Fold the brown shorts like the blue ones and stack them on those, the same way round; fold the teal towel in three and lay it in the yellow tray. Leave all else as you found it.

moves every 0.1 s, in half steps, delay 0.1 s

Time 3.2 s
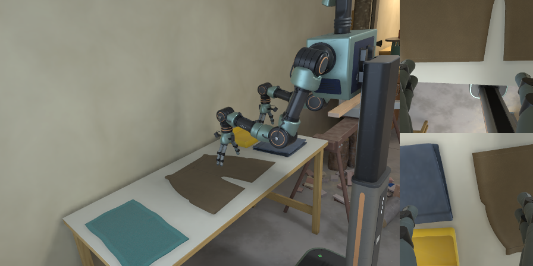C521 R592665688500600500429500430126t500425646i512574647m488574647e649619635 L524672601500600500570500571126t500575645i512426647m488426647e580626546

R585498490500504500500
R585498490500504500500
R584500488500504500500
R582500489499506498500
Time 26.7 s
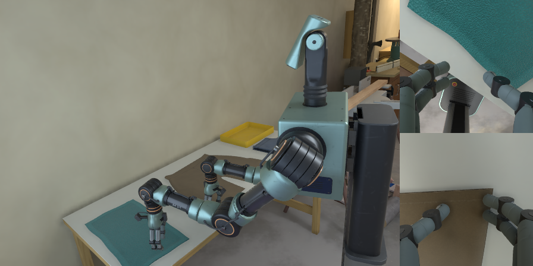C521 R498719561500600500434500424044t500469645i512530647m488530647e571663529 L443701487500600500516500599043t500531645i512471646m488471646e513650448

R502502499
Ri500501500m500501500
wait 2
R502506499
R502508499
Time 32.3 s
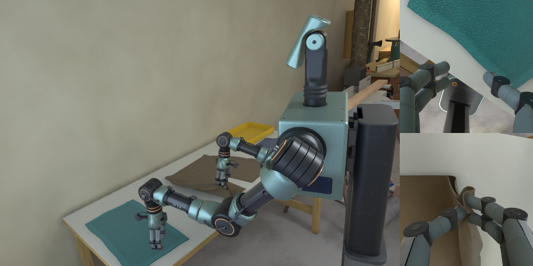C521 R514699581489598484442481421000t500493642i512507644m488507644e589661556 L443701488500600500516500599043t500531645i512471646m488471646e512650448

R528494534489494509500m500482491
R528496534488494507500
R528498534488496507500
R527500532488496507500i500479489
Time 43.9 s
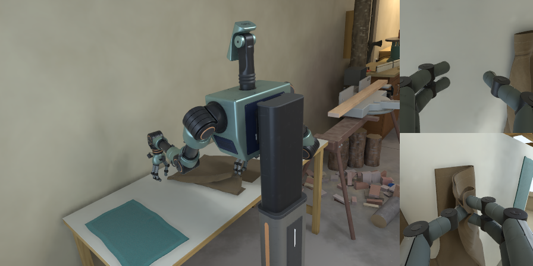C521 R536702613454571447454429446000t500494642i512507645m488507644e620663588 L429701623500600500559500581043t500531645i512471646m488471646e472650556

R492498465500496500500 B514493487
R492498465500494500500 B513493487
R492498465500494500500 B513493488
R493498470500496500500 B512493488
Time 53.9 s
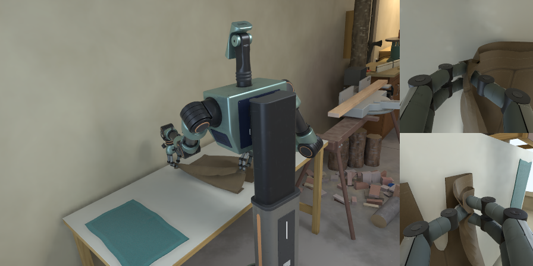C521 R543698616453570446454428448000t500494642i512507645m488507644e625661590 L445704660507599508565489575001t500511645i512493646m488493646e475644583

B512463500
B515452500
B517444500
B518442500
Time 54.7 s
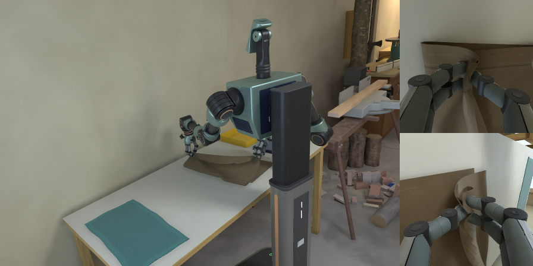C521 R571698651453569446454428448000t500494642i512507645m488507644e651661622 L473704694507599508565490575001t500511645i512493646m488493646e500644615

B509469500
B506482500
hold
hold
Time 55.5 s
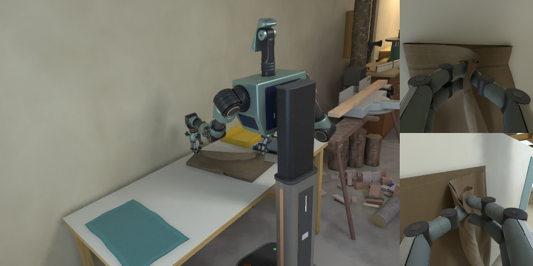C521 R577698659453570446454428447000t500494642i512507645m488507644e660661633 L480704703507599508565489575001t500511645i512493646m488493646e509644626

hold
hold
hold
hold
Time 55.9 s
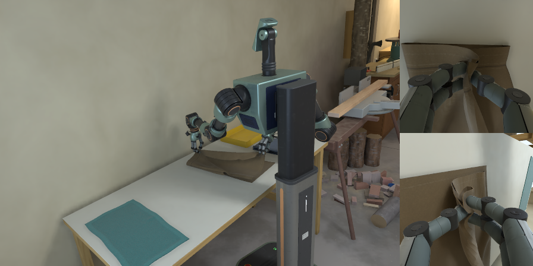C521 R578698660453569446454428448000t500494642i512507645m488507644e660661633 L480704703507599508565490575001t500511645i512493646m488493646e509644626

hold
hold
hold
R502500499 L500498497
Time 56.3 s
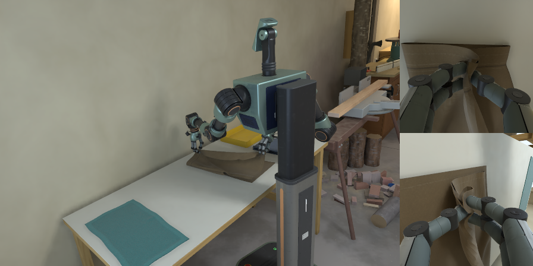C521 R578698660453569446454428448000t500494642i512507645m488507644e660661633 L480704703507599508565490575001t500511645i512493646m488493646e509644626

R504504499 L502500499
R510508500498500501500 L504506502
R513512500497500503500 L504508505
R514516501495500504500 L504510505
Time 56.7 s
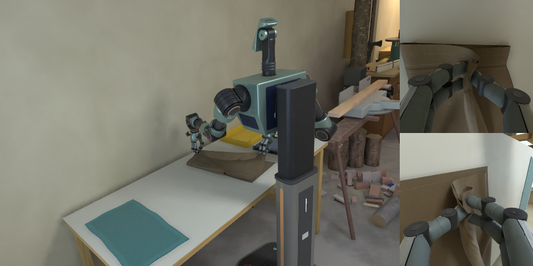C521 R579700660452569445455427448000t500494642i512507645m488507644e661661634 L481705704507599508565490575001t500511645i512493646m488493646e509644627

R515518503495500504500 L504510505
R515520503497500503500 L505510503
R517518502497500503500 L505510503
R515518503498500504500 L505512503
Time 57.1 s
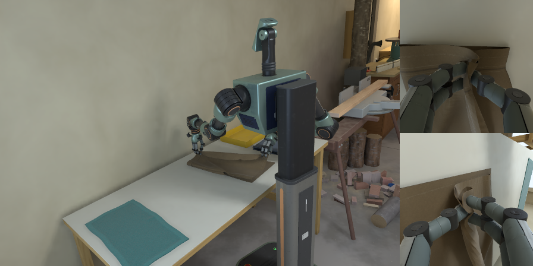C521 R582704661451566443457425450000t500494642i512507645m488507644e664659636 L482708705507599508565490575001t500511645i512493646m488493646e509642628

R515518503495500504500 L505512506
R514520504495500504500 L505512506
R514520504495500504500 L504510505
R513520503495500504500 L504512502
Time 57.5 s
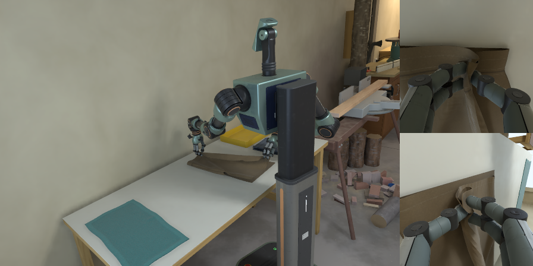C521 R585708662449562441459422453000t500494642i512507645m488507644e666658637 L483711707507599508565490575001t500511645i512493646m488493646e509640629

R514518501495500504500 L504512502
R514518504495500504500 L503510503
R513516503497500503500 L503508503
R508512501498500501500 L501506502
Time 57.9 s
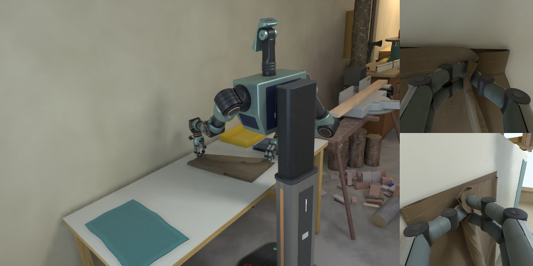C521 R588712663446558439462419456000t500494642i512507645m488507644e667658638 L484714708507599508565490575001t500511645i512493646m488493646e508639630

R507506499498500501500 L500502500
L497498500
R503500497
hold
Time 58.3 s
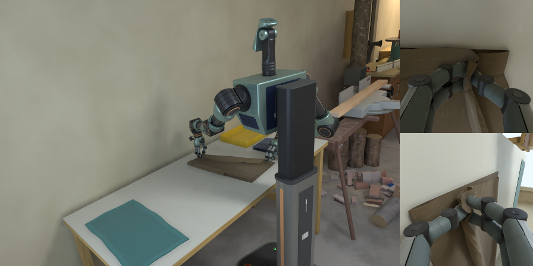C521 R588714664446557439463418457000t500494642i512507645m488507644e667658639 L485715708507599508565490575001t500511645i512493646m488493646e508637631

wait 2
R502496496i500479489 Lt500469481i500524487m500524487
R503494497t500513492i500489494m500492495 Lt500479488i500513492m500514492
R503494497t500492500i500508500m500510501 L496494498t500502498i500492499m500493499
R503494497t500476503i500522502m500523503 Lt500519500i500478500m500478500
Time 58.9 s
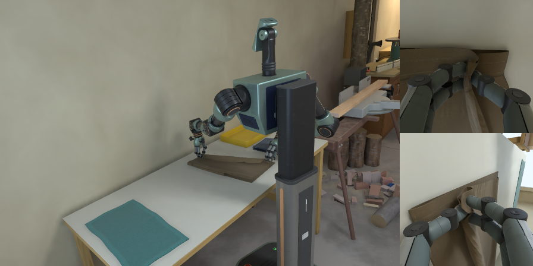C521 R589713664446557439463418457000t500493642i512508645m488507644e667658639 L485715708507599508565490575001t500511645i512492646m488493646e508637631

Rt500473504i500525502m500524503 L497494497t500522501i500476501m500475501
R500494497i500518502 L499496496502500499500t500520501i500480501m500480501
R499494498t500493500i500508500m500507500 L502496496t500508500i500492500m500492500
R499494498t500499500i500502500 Lt500501500i500498500m500498500
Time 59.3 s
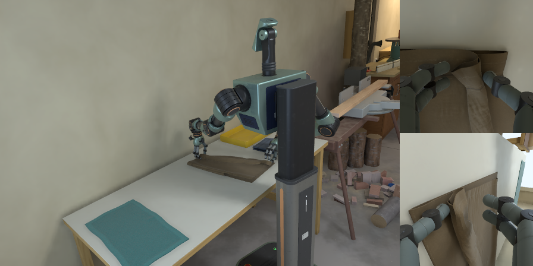C521 R589713664446557438462418457046t500468646i512531647m488531647e668657639 L484714709507599508565489575046t500533645i512469646m488469646e508638631

R499494498
R502494499 L500496497
R502494499
L502496499
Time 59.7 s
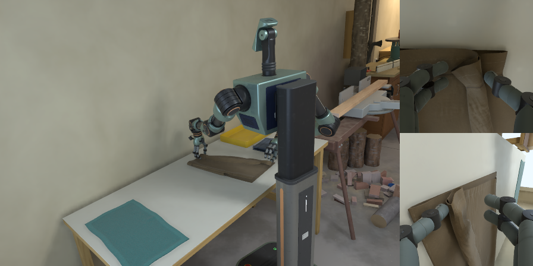C521 R589712664446557438462418457047t500468646i512531647m488531647e668657640 L484714709507599508565489575046t500532645i512469646m488469646e508638631

R499494498 L502496499502500499500
hold
R502494499 L499496496
R502494499
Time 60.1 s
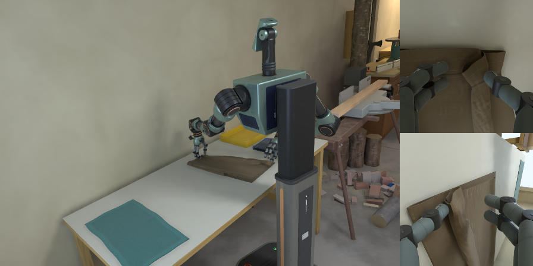C521 R589711664446557438462418457047t500468646i512531647m488531647e668656640 L485714709508599509565488575046t500532645i512469646m488469646e508638631

L500496497
R499496498
hold
R500496497
hold
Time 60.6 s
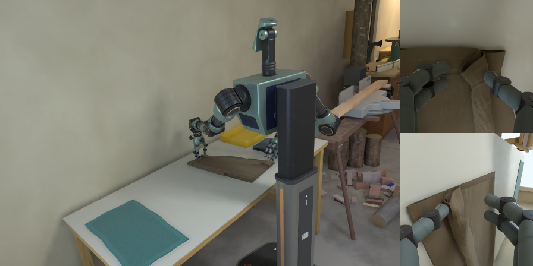C521 R589710664446557438462418457047t500468646i512531647m488531647e669656640 L485713709508599509565488575046t500532645i512469646m488469646e508638631

R500498497
hold
hold
L502498496502500499500
R500496500 L505502496
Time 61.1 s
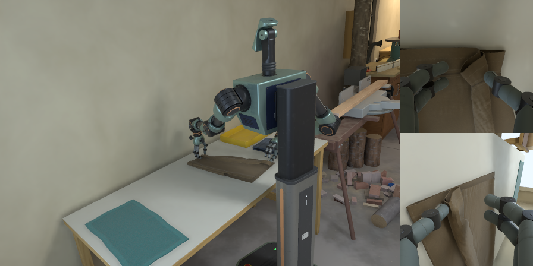C521 R589710664446557438462418457047t500468646i512531647m488531647e669656640 L485713709508599509565488575046t500532645i512469646m488469646e508638631

R503496500502500499500 L506506495503500497500
R504494502503500497500 L509508495505500496500
R505494503503500497500 L509506498506500495500
R507492505503500497500 L508500501506500495500
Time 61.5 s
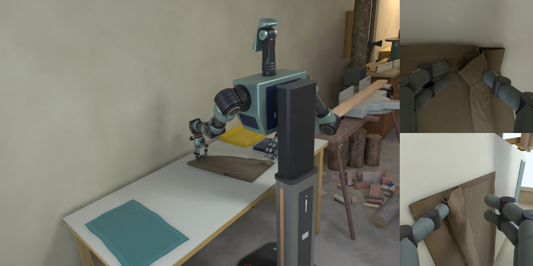C521 R590710665447559439461419456047t500468646i512531647m488531647e670655641 L486715709510599511565485574046t500532645i512469646m488469646e509640630

R507490505505500496500 L511498504508500494500
R505488503505500496500 L513496510508500494500
R505490503505500496500 L513496513508500494500
R504490505505500496500 L514494514509500492500
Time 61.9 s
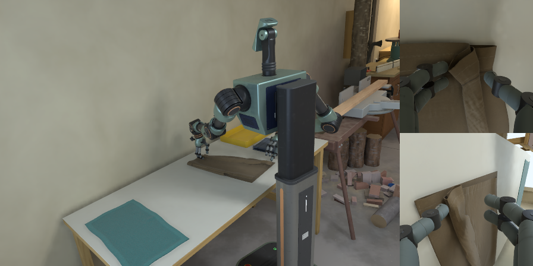C521 R591708667448562441459421453047t500468646i512531647m488531647e672653643 L489715711514598517564478574046t500532645i512469646m488469646e509641628

R504490505505500496500 L514494514509500492500
R504488502505500496500 L513494513508500494500
R504488502 L515494511508500494500
R501488502503500497500 L515496511509500492500
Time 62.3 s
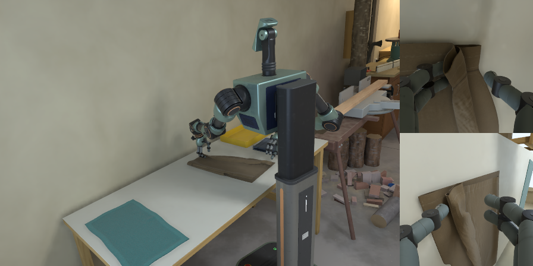C521 R592706668450565443457424451047t500468646i512531647m488531647e675651644 L492714715519596522563471572046t500532645i512469646m488469646e509641629

R501488502505500496500 L515496511509500492500
R501488502505500496500 L512496511508500494500
R501486502505500496500 L512496511508500494500
R501486502505500496500 L512496511509500492500
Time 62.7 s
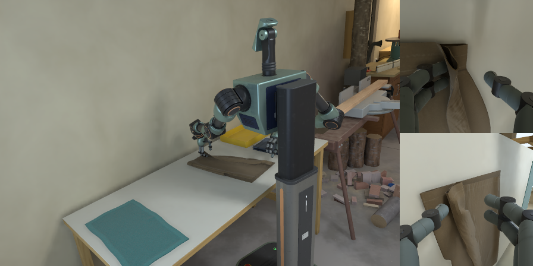C521 R593704669452568445455427449047t500468646i512531647m488531647e676650646 L495714718524593528561463570046t500532645i512469646m488469646e509641629

R501486502505500496500 L512496508509500492500
R498486501505500496500 L512494508508500494500
R498484501505500496500 L512494508508500494500i500501500
R500484503503500497500 L513492510509500492500
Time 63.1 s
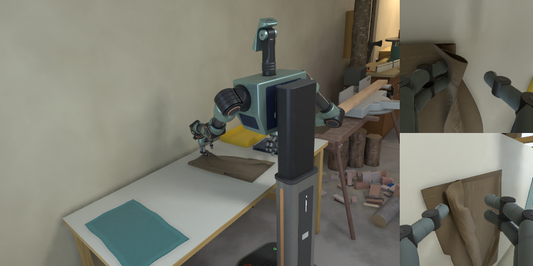C521 R593701670454571447453430446047t500468646i512531647m488531647e678648647 L498713720529590533559456568046t500532645i512468646m488469646e509641629

R498486501503500497500 L512490508509500492500
R497486500503500497500 L511484507508500494500
R497488500503500497500 L509484505506500495500
R499490498503500497500 L508484504505500496500
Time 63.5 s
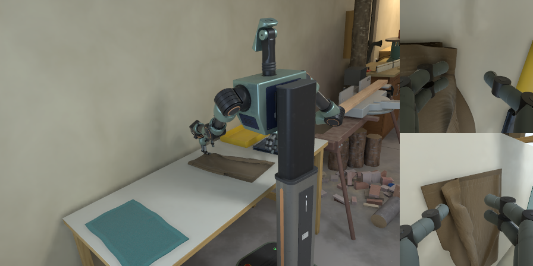C521 R593699670455573449452432445047t500468646i512531647m488531647e679646649 L500711723533586538557450565046t500532645i512469646m488469646e509642628

R499492498 L506488501503500497500
R499494498502500499500 L504492499503500497500
hold
R500498497
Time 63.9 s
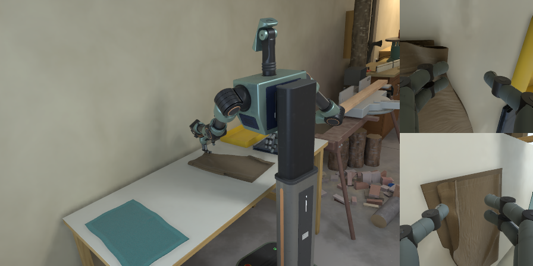C521 R592698671456574450451433444047t500468646i512531647m488531647e679646650 L502709724535585540556447564046t500532645i512469646m488469646e510642628

hold
hold
hold
hold
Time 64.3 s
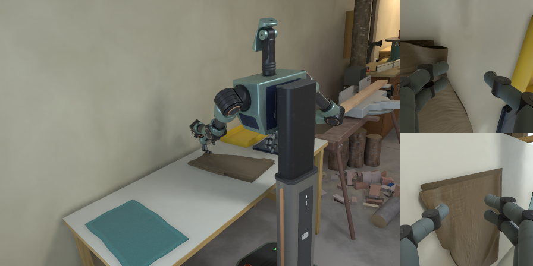C521 R593698671456574450451433444047t500468646i512531647m488531647e680646650 L502709724535585540556447564046t500532645i512469646m488469646e510643628

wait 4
R497498500t500497500i500503500m500503500 L499496496t500503500i500497500m500497500
R494496502502504499500 L496494495500504503500
R489494506500506497500 L495494494500508503500m500498500
R486494509501510494500i500501500m500501500 L495490494500510503500
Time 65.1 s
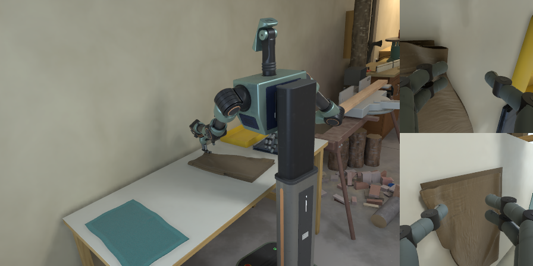C521 R592698671456575450450433444050t500466646i512533646m488533647e679646650 L501709724535585540557447563049t500534645i512467646m488467646e510643628

R482494515498514491500 L494488489499512506500
R475492520500516490500 L491484489501516507500
R471492524500518487500 L491482486501522507500
R465490526500522487500 L489478486499526508500
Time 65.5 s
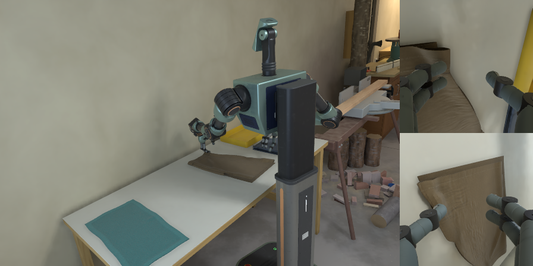C521 R588697675456577454442436450052t500465646i512534646m488534647e675650650 L500707722535586536564450558051t500535645i512466646m488466646e509642628

R460490530499526486500 L486478486500528510500
R458490534497528484500 L486482483500528510500
R458492534499528483500 L485484482499528511500
R458494534500528484500 L486486483499530511500
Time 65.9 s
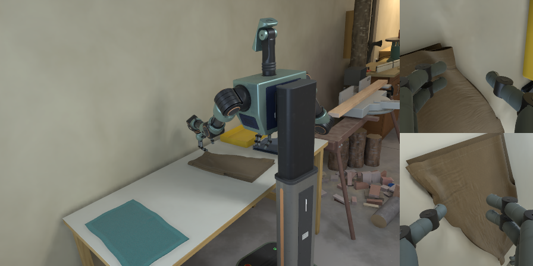C521 R580695682456581461427442463052t500465646i512534646m488534647e662659650 L497703719536589529578454543051t500535645i512466646m488466646e507640629

R460494533500528484500 L487490485502530512500
R459494532499526483500 L488494482503530510500
R459494532499526483500 L488496482502530509500
R459496532500528484500 L486498483502528509500
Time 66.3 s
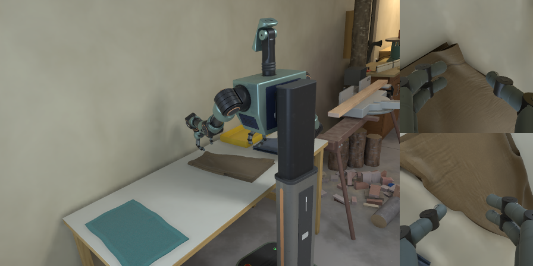C521 R571694690459586468415452479052t500465646i512534646m488534647e646665651 L494701716534591522589461525051t500535645i512466646m488466646e506638630

R459496532500528484500 L487498485503528510500
R457496530499528483500 L489498483505530509500
R459496529499526486500 L489498483505530509500
R459498529499528486500 L488498482505530509500
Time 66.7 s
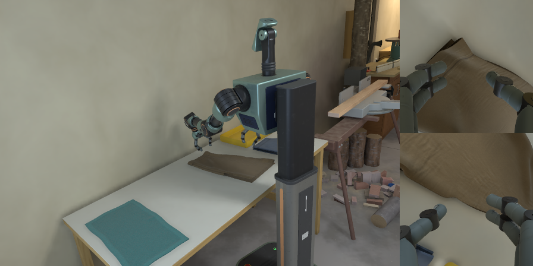C521 R562694698464590475407463498052t500465646i512534646m488534647e628668652 L491702713532593518594467504051t500535645i512466646m488466646e505638630

R459500529499528486500 L489498483503528510500
R458500527498530488500 L489498483503528510500
R458500527500530490500 L490498482505530509500
R460502528498530488500 L489498483505530509500
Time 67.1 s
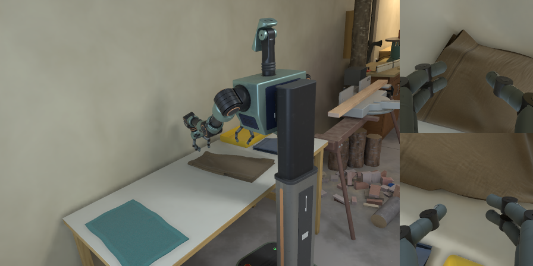C521 R553694704469593480406472519052t500465646i512534646m488534647e614667654 L489702710528595514595474482051t500535645i512466646m488466646e505639629

R460504528498530488500 L489498483502530509500
R459506529498530488500 L489498483503530510500
R459508529498528488500 L489500483505528509500
R460508528500528490500 L490500482505528509500
